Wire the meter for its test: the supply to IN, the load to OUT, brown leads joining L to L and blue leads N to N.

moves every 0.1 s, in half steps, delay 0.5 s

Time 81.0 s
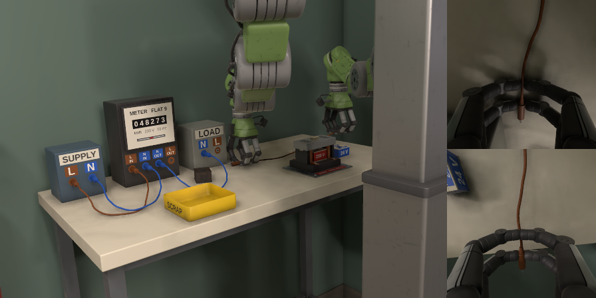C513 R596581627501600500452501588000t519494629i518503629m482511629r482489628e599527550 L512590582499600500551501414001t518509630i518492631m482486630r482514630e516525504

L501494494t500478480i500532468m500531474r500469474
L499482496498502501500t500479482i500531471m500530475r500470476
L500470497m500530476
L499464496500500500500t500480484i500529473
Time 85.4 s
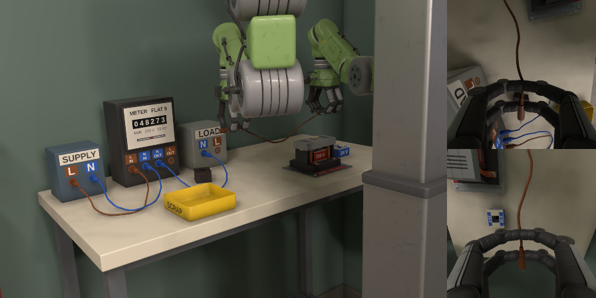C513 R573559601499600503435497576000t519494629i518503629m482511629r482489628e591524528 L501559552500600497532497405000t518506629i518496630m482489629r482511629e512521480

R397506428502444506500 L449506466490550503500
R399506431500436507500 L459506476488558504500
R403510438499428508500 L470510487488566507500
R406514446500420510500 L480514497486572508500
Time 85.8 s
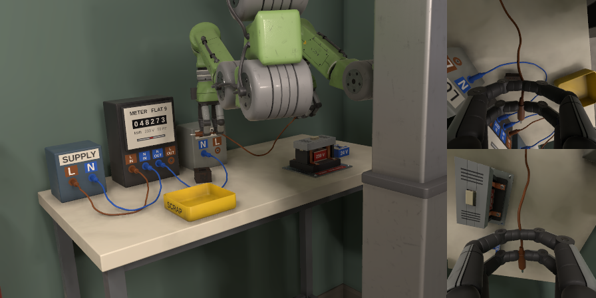C513 R551558585497600504419496559000t519494629i518503629m482511629r482489628e586525519 L486559540500600492513492401000t518506629i518496630m482489629r482511629e508517474

R412524454500416510500 L485522507486574511500
R418534465498418511500 L488534514488572511500
R429546479497432510500 L487548520493562510500
R440556493498448507500 L487558523494546509500
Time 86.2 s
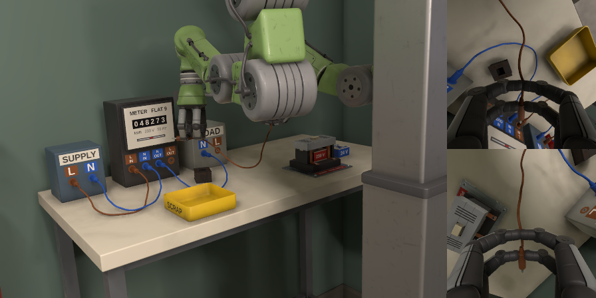C513 R529560571492600503402492520000t519494629i518503629m482511629r482489628e581528516 L476560534494599485475484405000t518506629i518496630m482489629r482511629e507514472

R456560506496466505500 L485558524496528505500
R473552513498484504500 L487552523500514503500
R487540515 L491540517
R494524512501500502500 L494524509
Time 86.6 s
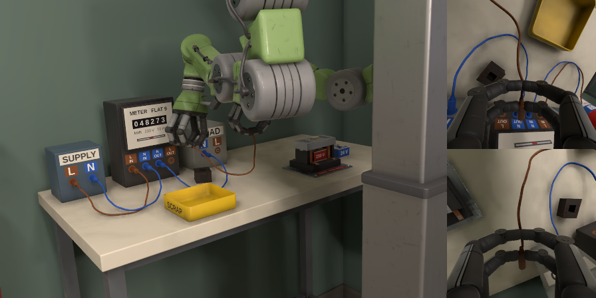C513 R511566562486599496408486464000t519494629i518503629m482511629r482489628e574530517 L472566536479596483432473432000t518506629i518496630m482489629r482511629e509517473

R499510506501500502500 L498510504
hold
R502500499
hold
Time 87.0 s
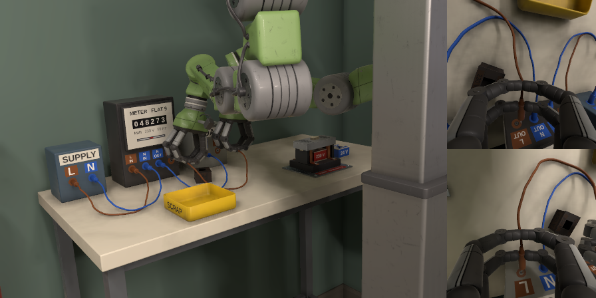C513 R502577563486599491418483445000t519494629i518503629m482511629r482489628e569533521 L468578541472595485422469446000t518506629i518496630m482489629r482511629e508523477

hold
hold
hold
R503498500 L503498500
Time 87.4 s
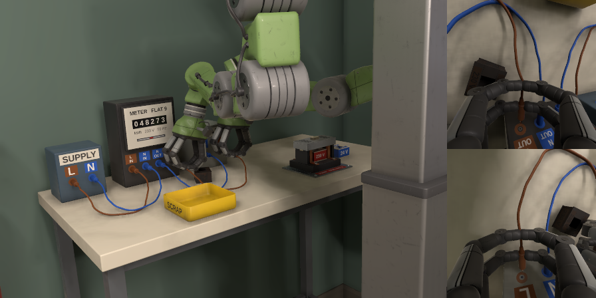C513 R502580564485598491418483445000t519494629i518503629m482511629r482489628e569533521 L468581542472595486422469446000t518506629i518496630m482489629r482511629e508523477

hold
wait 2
R500500500 L500498500
R498500504 L497498502
R498500507 L495498506
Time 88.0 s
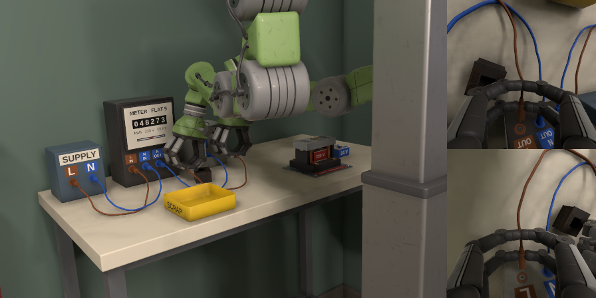C513 R502580565485598491418483445000t519494629i518503629m482511629r482489628e569533521 L468580542472595486422469445000t518506629i518496630m482489629r482511629e508523477

R496498508 L495498506
R495498506 L496496508
R495498506 L495498506
R495498506 L495498506
R496496508 L495496506
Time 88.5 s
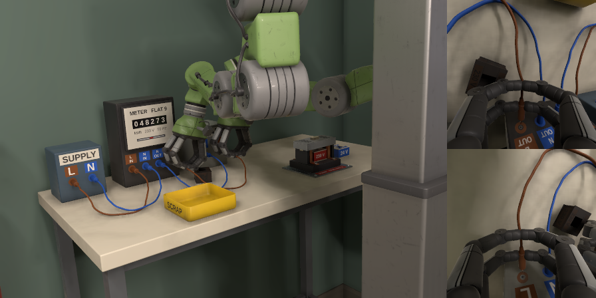C513 R501580565485598491418483445000t519494629i518503629m482511629r482489628e568533522 L467580543472595486422469445000t518506629i518495630m482489629r482511629e508523478

R495498506 L495496506
R494498509 L493494508
R493496510 L493496510
R494496512 L493496510
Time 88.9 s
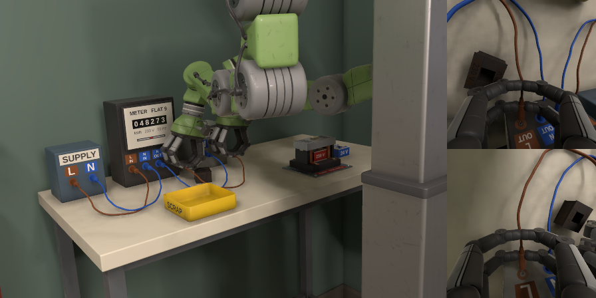C513 R500580567485598491418483445000t519494629i518503629m482511629r482489628e567532523 L466580545472595486422469446000t518506629i518495630m482489629r482511629e507523480

R491496512 L491494512
R493496513 L491494512
R491496514 L488494514
R489494518 L487494515
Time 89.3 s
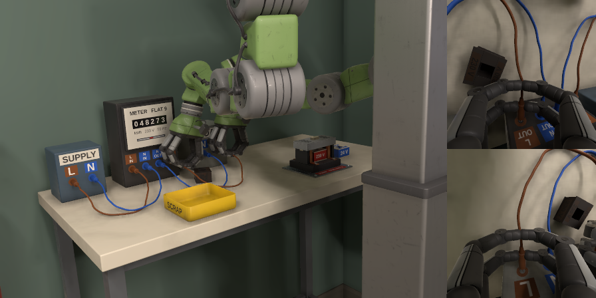C513 R499580568485598491418482446000t519494629i518503629m482511629r482489628e566531525 L465580546472595486422469446000t518506629i518495630m482489629r482511629e506522482

R489494518 L488494514
L490494513501502502500
hold
hold
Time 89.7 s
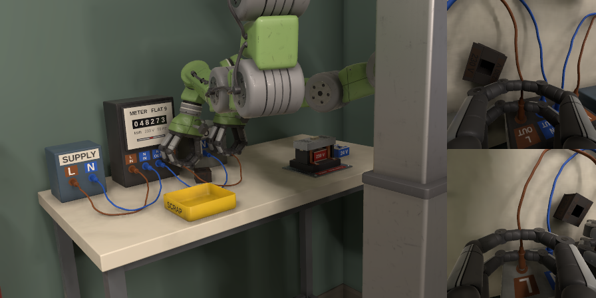C513 R498580569485598490418482446000t519494629i518503629m482511629r482489628e565531526 L465580547473595485422469446000t518506629i518495630m482489629r482511629e505521484

R496498505 L495498506
R500500500 L498498501
R502500499 L500500497
R503500498 L502500496
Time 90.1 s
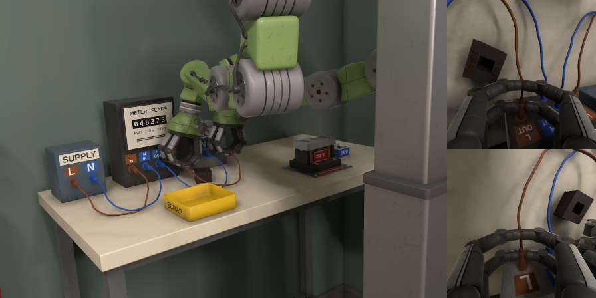C513 R498580570485598491418482446000t519494629i518503629m482511629r482489629e564530527 L464580548473595485422469446000t518506629i518495630m482489629r482511629e505521484

hold
hold
Ri500472473m500471477r500529477 L500500497
R502500499503500500500t500512491i500480483m500478485r500522485 L500502497501500502500t500487489i500522481m500523484r500478484
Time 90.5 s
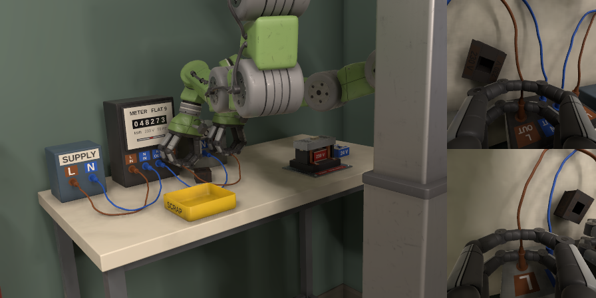C513 R498580570485598491418482446000t519494629i518503629m482511629r482489629e565531526 L464580548472595486422469446000t518506629i518495630m482489629r482511629e506522483

R502500496504500502500t500498498i500499495m500494496r500506496 L500502497504500502500t500502498i500503494m500506496r500494496
Rt500488502i500514501m500507502r500493502 Lt500513502i500487500m500493501r500507501
Rt500486503i500517502m500509502r500491502 Lt500514502i500484501m500491502r500509502
Rt499488503i500517502m500510502r500491502 Lt500513502i500484502m500490502r500509502
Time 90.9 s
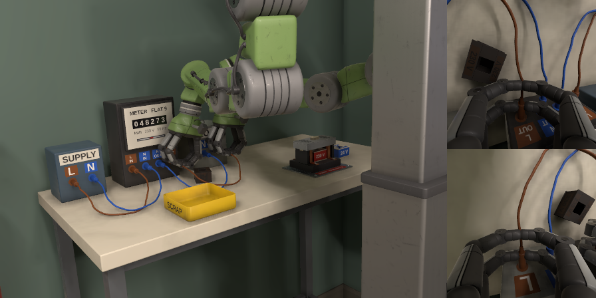C513 R498580570485598491418483445000t519494629i518503629m482511629r482489629e565531526 L465580548472595486422469446000t518506629i518495630m482489629r482511629e506522483

Rt499496501i500507501m500505501r500495501 Lt500504500i500493501m500494501r500505501
R502498499i500501500m500501500r500499500 Li500499500m500499500r500501500
Rt500500499i500499500m500501500r500499500 L503496498t500499500i500499500m500499500r500501500
R505490496t500494500i500506500m500506500r500494500 L506490495t500506500i500494500m500494500r500506500
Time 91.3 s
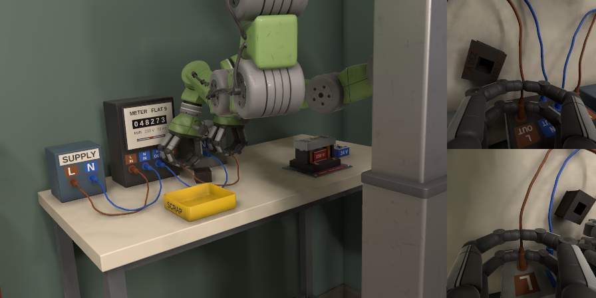C513 R498580570484598493418483445007t519487629i518510629m482514629r482486629e566532525 L465580548471595488422469446008t518513630i518490629m482486629r482514629e506523481

R510480490t500488500i500512500m500512500r500488500 L512480489t500512501i500488500m500488500r500512500
R519468475t500487505i500516507m500516507r500484507 L519468475502500499500t500514505i500484507m500484507r500516507
R529460463502500499500t500488508i500512508m500512508r500487508 L526460462502500496500t500511507i500488508m500488508r500513508
R538454451504500495500i500507506m500507506 L529454445504500492500r500507506
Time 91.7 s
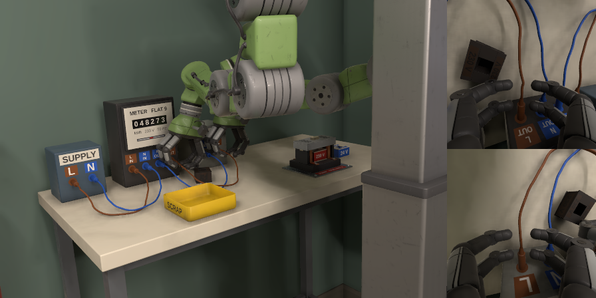C513 R498580570484598493418483445025t518480631i518520631m482520631r482480631e566532525 L464580547471595488422469446025t518521630i518480631m482479631r482520631e506523481

R546452442504498492500 L532452433505500486500
R552452440503498488500e517490479 L530452427507500480500t500500501e508500438
R555456443503500485500 L529454425508500474500e505508441
R548462451505500484500e515486481 L525462433509500473500e503510448
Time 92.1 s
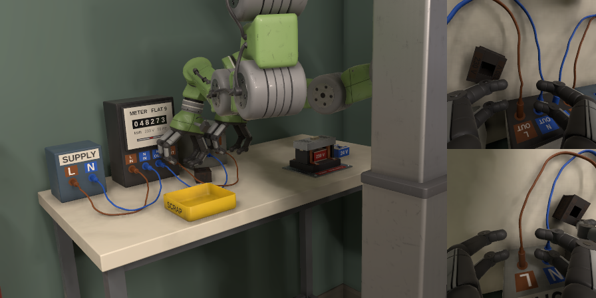C513 R501576567484598493418483445051t518467634i518534635m482534635r482466635e569532521 L467576544472595488422470445052t518534634i518466635m482466635r482534635e508522476

R544468459506500485500 L520468444508500474500t500501500
R533480470504498489500 L516480458505498481500e501500472
R523484480501498492500 L509484473503498488500
R510492490 L505494486
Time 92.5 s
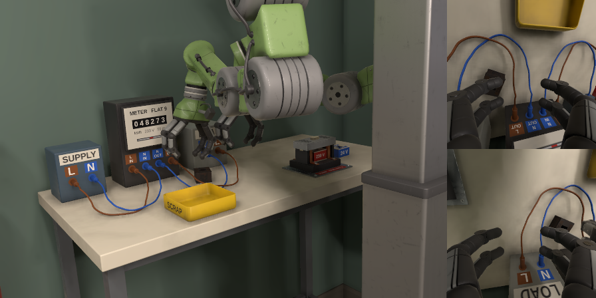C513 R511566556490599496418490444060t518462639i518538638m482538639r482462639e575530513 L474566531482598494419482444059t518537638i518462639m482462639r482538639e511522462

L504498495499500496500
L502500499
L500498500500500500500
L502498499
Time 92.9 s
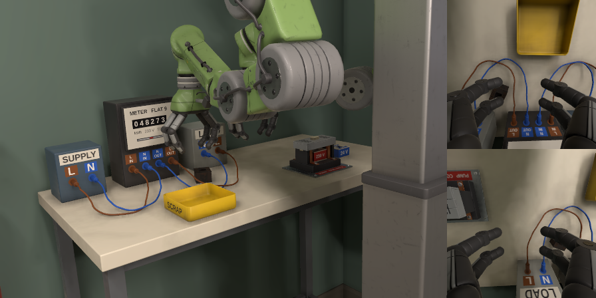C513 R519560548498600500418499443060t518462639i518538638m482538639r482462639e580526508 L478560520498600500418498443060t518538638i518462639m482462639r482538639e511523455

hold
hold
hold
hold
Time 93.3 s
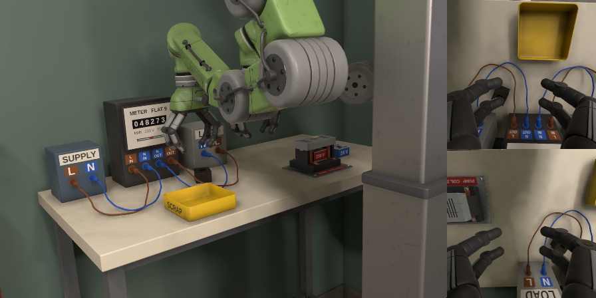C513 R520559548500600500418500443060t518462639i518538638m482538639r482462639e580525508 L478560520501600500418500443060t518538638i518462639m482462639r482538639e511522455

hold
hold
hold
hold
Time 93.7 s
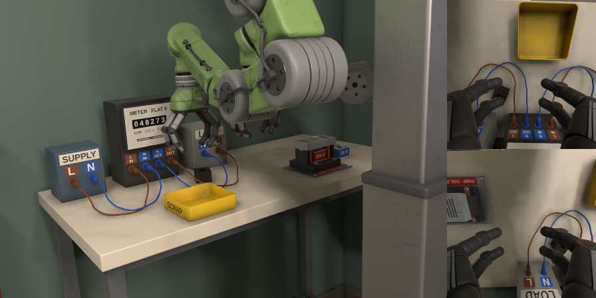C513 R520559548500600500418500443060t518462639i518538638m482538639r482462639e580525508 L478559520500600500418500443060t518538638i518462639m482462639r482538639e511522455

hold
hold
hold
hold
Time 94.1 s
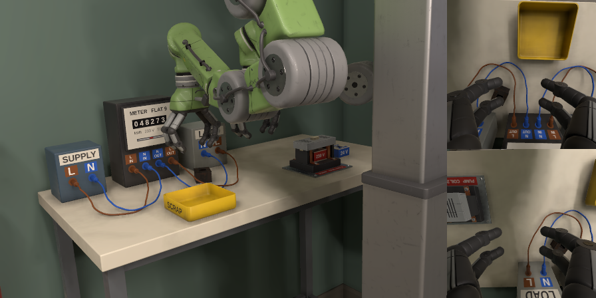C513 R520559548500600500418500443060t518462639i518538638m482538639r482462639e580525508 L478559520500600500418500443060t518538638i518462639m482462639r482538639e511522455

hold
hold
hold
hold
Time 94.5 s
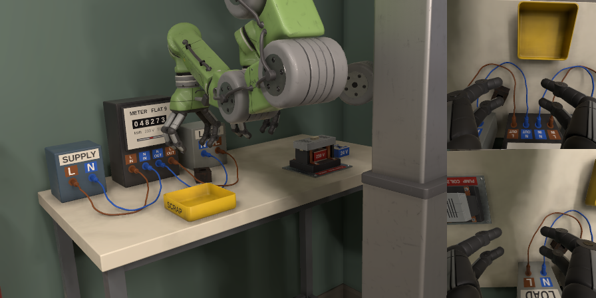C513 R520559548500600500418500443060t518462639i518538638m482538639r482462639e580525508 L478559520500600500418500443060t518538638i518462639m482462639r482538639e511522455

done
